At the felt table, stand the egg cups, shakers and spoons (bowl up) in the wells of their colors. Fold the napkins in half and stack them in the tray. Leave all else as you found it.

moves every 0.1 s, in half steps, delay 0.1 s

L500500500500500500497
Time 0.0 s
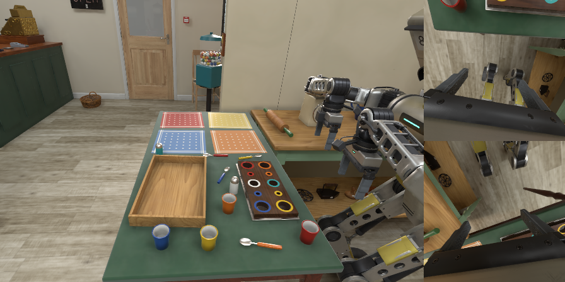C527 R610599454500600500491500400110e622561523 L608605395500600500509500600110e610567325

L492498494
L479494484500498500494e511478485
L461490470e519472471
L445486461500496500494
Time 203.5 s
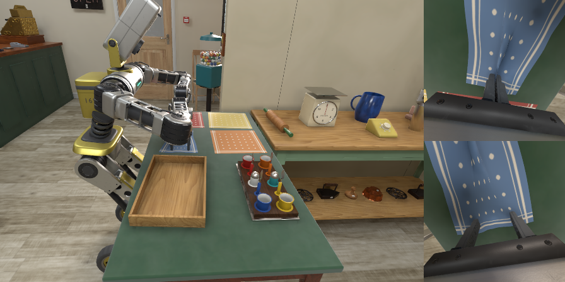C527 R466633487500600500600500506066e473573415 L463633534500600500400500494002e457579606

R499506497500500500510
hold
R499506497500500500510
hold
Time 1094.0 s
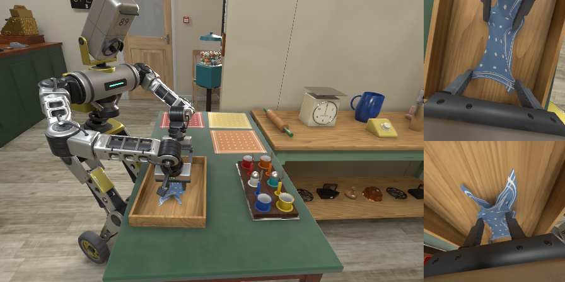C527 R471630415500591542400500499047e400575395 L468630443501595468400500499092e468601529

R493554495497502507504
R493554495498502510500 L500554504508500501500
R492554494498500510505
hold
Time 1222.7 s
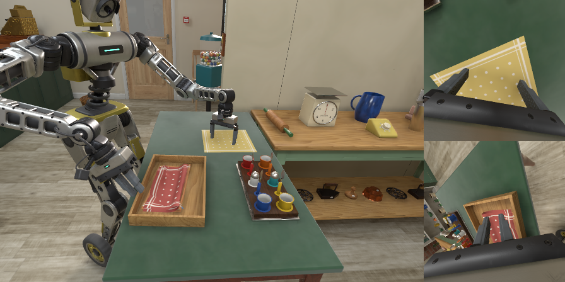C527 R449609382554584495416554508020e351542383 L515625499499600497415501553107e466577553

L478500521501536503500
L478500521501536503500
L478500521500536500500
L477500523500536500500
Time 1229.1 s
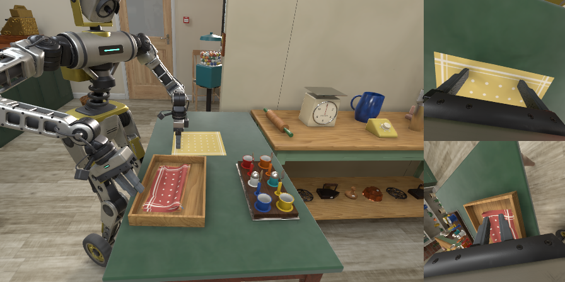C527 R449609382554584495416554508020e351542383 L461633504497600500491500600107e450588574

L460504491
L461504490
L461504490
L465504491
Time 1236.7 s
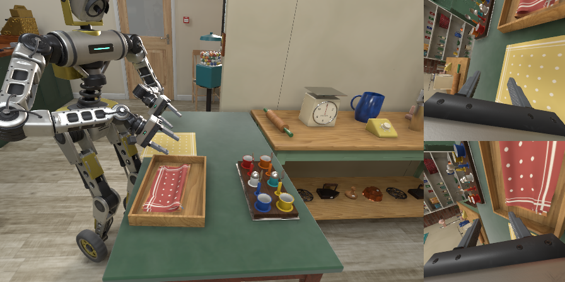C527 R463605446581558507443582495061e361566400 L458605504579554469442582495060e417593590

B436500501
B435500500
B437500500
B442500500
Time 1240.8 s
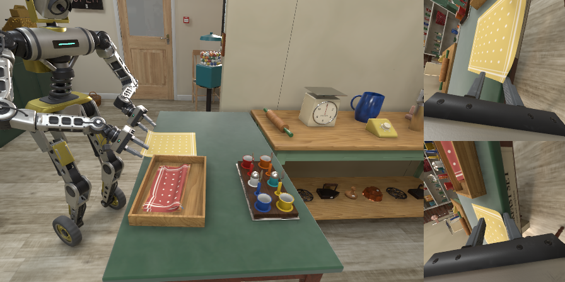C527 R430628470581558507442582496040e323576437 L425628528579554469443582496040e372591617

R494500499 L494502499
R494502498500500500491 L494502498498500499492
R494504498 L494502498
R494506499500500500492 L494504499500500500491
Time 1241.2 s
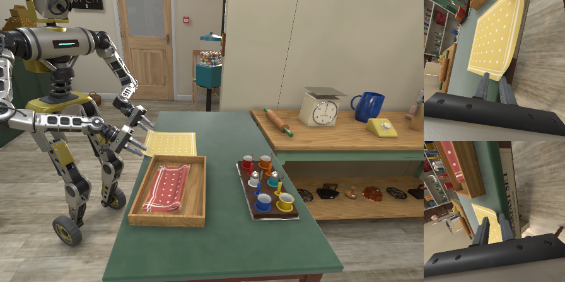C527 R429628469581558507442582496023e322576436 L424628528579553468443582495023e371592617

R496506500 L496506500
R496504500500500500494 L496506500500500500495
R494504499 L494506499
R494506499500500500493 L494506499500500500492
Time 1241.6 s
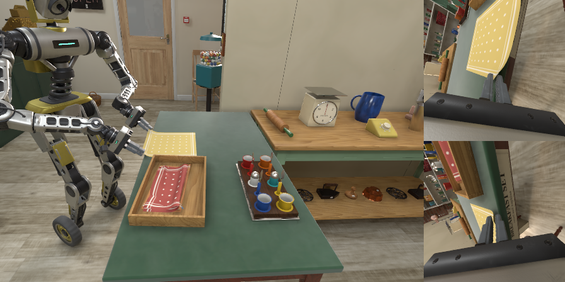C527 R428629470581558507442582496007e321576436 L423629528579553469443582495008e370592617

R496506500 L494506499
R496506498 L496506500
hold
hold
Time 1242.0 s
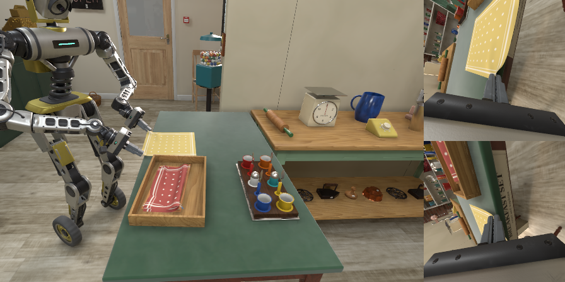C527 R427630469581558507442582496001e320577436 L422630528579553469443582495002e369592616

hold
hold
R499500502
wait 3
R502490501 L502490501
R504478500501500498500 L504476500501500498500
R507464499499500497500 L506464501
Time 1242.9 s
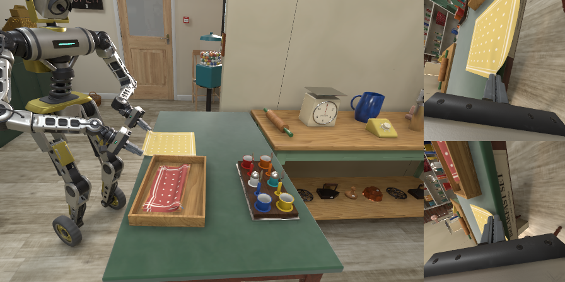C527 R427629470581558507442582496001e320577436 L422629528579553469443582495002e370592617

R509454500499500497500 L508454501501500498500
R508448501 L509450500499500497500
R508448501502500496500 L511448500500500496500
R509448500 L509448500
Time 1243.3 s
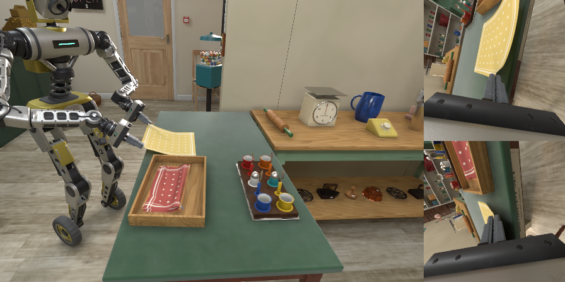C527 R429619470582556507444583496001e321573433 L423619528580552468444583496002e372591617

R509448500500500496500 L509446500502500496500
R509446500500500496500 L509446500500500496500e521494496
R509448500500500496500 L511448500500500496500
R509448500500500496500 L509450500500500496500
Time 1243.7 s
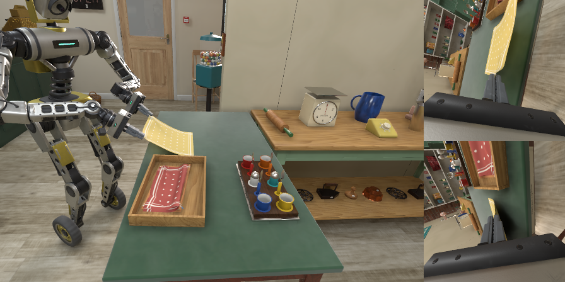C527 R431607469584554507447584496001e322570431 L425607528581550469447584496002e375590617

R509446500500500496500 L510446498500500496500
R508446497502500496500 L508446497501500494500
R508448497502500496500 L510446498
R508448497501500494500 L510448498500500496500
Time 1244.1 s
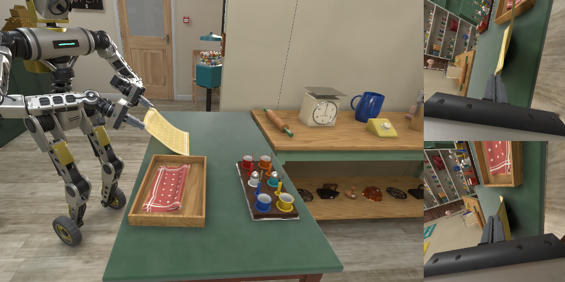C527 R432596469586551507449586496001e323565428 L427596528583547469450586496002e379589615

R506446496501502494500 L508448497501500494500
R504448495501502494500 L505448493501500494500
R503446493 L504446491501502494500
R500448489501502494500 L505446489501502494500
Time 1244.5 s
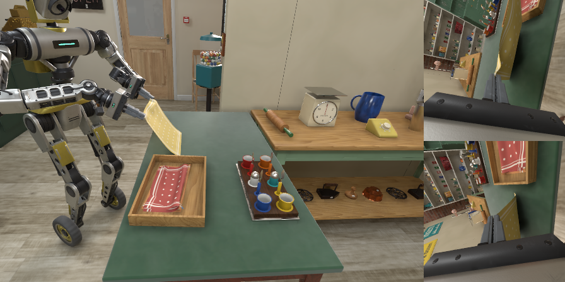C527 R433585468588547506453588497001e324562427 L429585527584544468453588497002e383589611

R497448486501502494500 L502448486501502494500
R494450484501502494500e491476485 L500450485501502494500
R493448482501502494500e489474484 L496450483501502494500
R489452480501502494500e485478485 L494452480501502492500
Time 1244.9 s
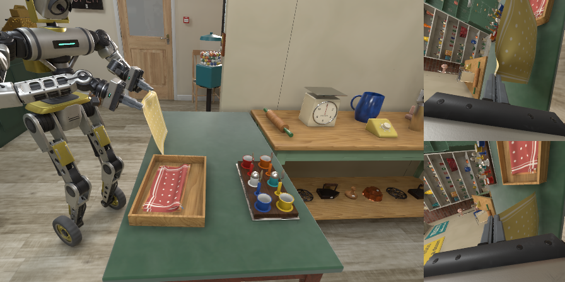C527 R433573465590543505457590498001e323557424 L429574524585540467457590498002e387589604

R485454478501502492500e480480485 L490454478500504491500
R479458478499504493500e474484484 L486456477499504493500
R474460475499504493500 L482460477501502494500
R470464474501504494500 L476466474501502494500
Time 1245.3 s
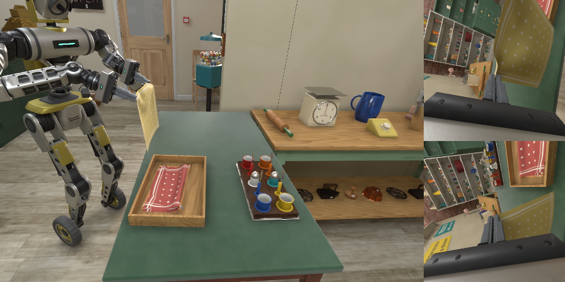C527 R429564461592539503461592499001e319553420 L426564519587536465461592499002e391588596

R467470475 L474470474500504496500
R470474478500502496500 L475474476500504496500
R474478480500502496500 L478478480e509492465
R480486485 L484484487501502498500e507492473
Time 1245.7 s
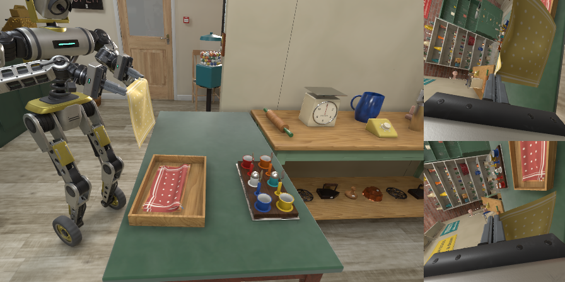C527 R422557455593536501464593500001e311549417 L421558514587533463465594500002e393587586

R487490490501502498500 L489490491501502498500e503496482
R493494495 L493496495e502500490
Le502498496
R500500500
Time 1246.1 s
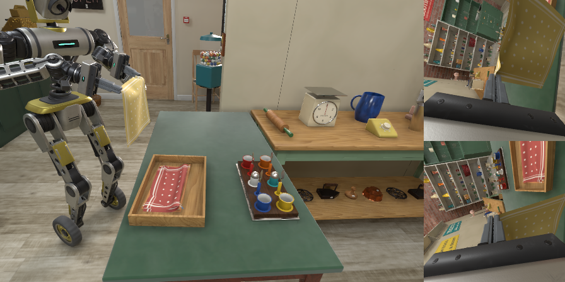C527 R420555453594535500465594501001e307548416 L419556512587532463466594501002e394586581

hold
L500500500
hold
hold
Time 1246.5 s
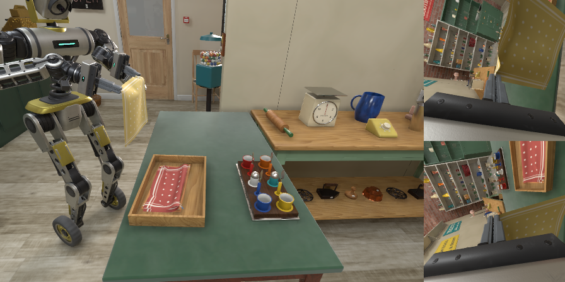C527 R420555453594535500465594500001e307548416 L419556512587532462465594500002e394586581

hold
R501500498
hold
hold
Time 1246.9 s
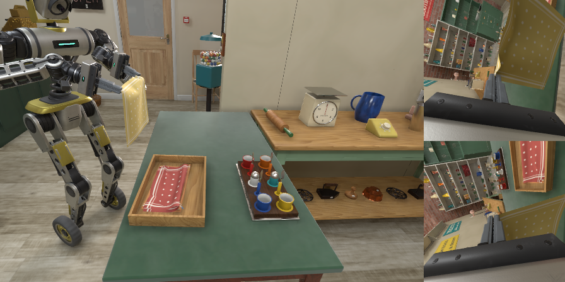C527 R420556453594535500465594500001e307548416 L419556512587532463465594500002e394586581

hold
hold
hold
hold
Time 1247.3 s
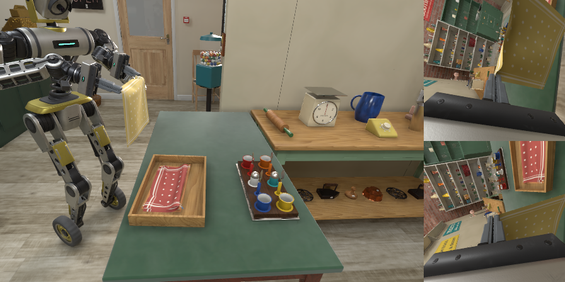C527 R420556453594535500465594500001e307548416 L419556512587532463465594500002e394586581

hold
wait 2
B507500500
B518500500
B531500500
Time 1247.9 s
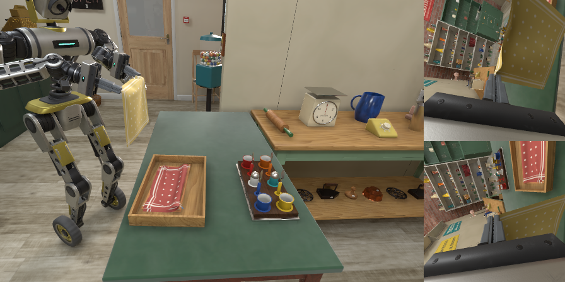C527 R420555453594535500465594500001e308548416 L419555512587532462466594500002e395586581

B542500501
B552500501
B559500500
B563500500
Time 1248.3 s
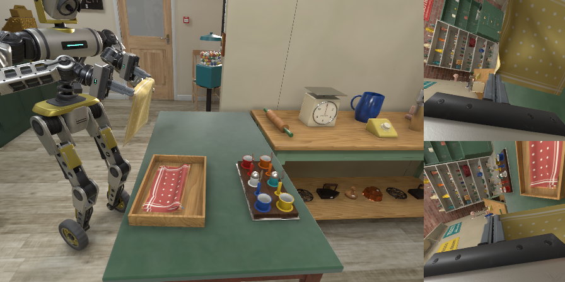C527 R435555446594535500465594500001e323548408 L435555504587532463466594500002e410586573

B564500501
B563500501
B559500500
B553500500
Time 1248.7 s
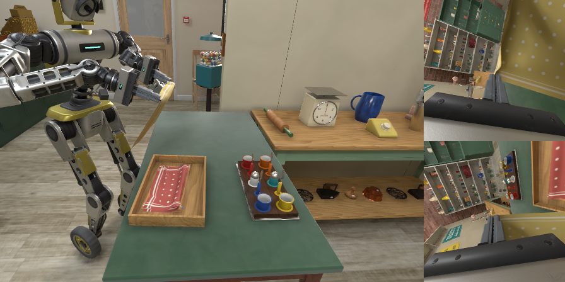C527 R460556433594535501465594500001e348548396 L459556492587532463465594500002e434586561

B544500501
B533500501
B520500500
B508500500
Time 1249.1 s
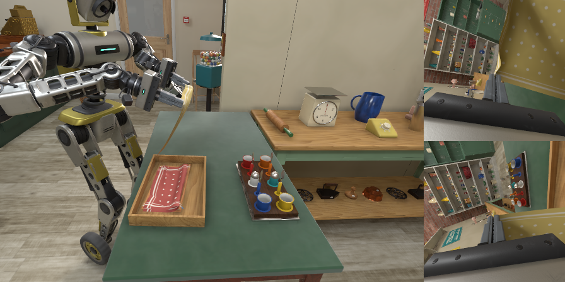C527 R478556424594535501465594500001e366548387 L477556483587532463465594500002e452586552

hold
hold
hold
hold
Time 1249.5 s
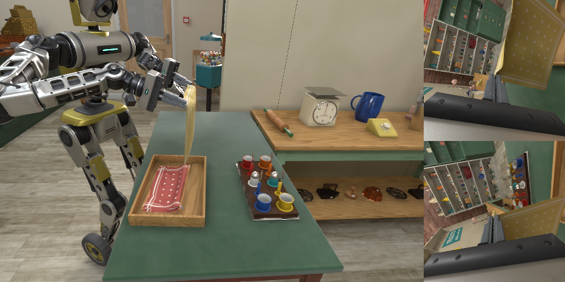C527 R479555424594535501465594500001e367548386 L479555482587532463466594500002e453586551

hold
hold
hold
hold
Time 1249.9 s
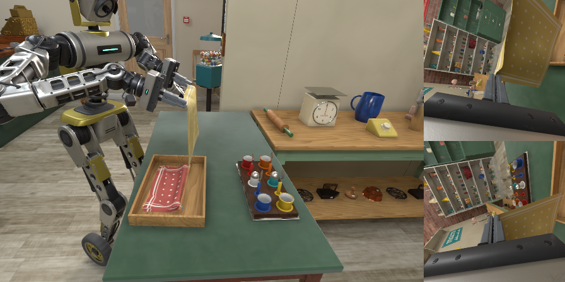C527 R480556424594535501465594500001e367548386 L479556482587532463465594500002e453586551

hold
hold
hold
hold
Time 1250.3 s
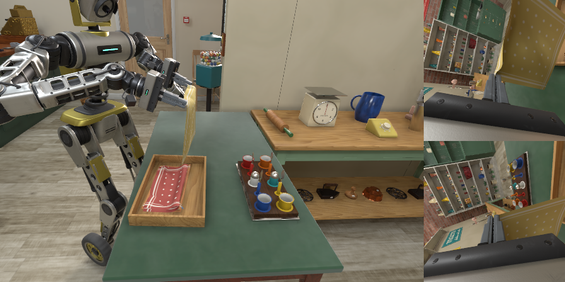C527 R480556423594535501465594500001e367548386 L479556482587532463465594500002e453586551

hold
hold
hold
hold
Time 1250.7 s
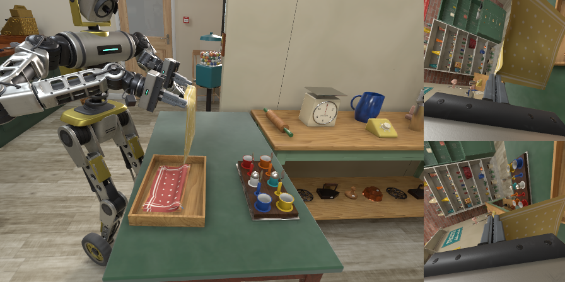C527 R480556423594535501465594500001e367548386 L479556482587532463465594500002e453586551

hold
hold
hold
R495500491 L495500491
R488500482 L486500483e483510475
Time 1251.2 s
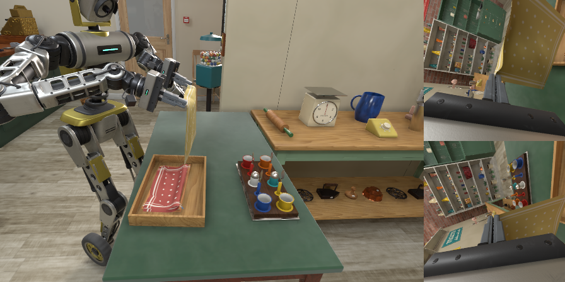C527 R480556423594535501465594500001e367548386 L479556482587532463465594500002e453586551

R481500472 L479502473e467518460
R478498466500498500500 L474504465500498500500e457522453
R475498463 L473504462e453518451
R474500460 L473502462e453516453
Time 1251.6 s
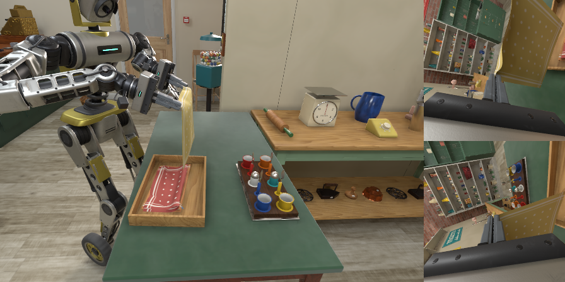C527 R476555417594535502465594500001e361545385 L474556476587532464465594500002e447589544

R475502463500498500500 L471502461e451514457
R475500461 L471502461499498497500e448512458
R475498461 L471502461e447510462
R475500461500498500500 L471504461e452506464
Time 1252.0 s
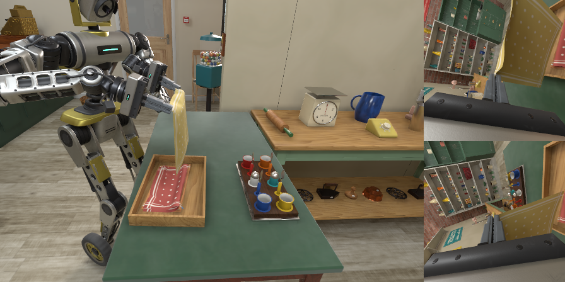C527 R470555409594535502465594500001e352540384 L468557468588532465466594499002e437592534

R474500460 L471504461500500500500e475496467
R473502462 L473506462e491488470
R474504465500498500500 L472508464500498500500e504484471
R474506465 L469510465499498502500e508482471
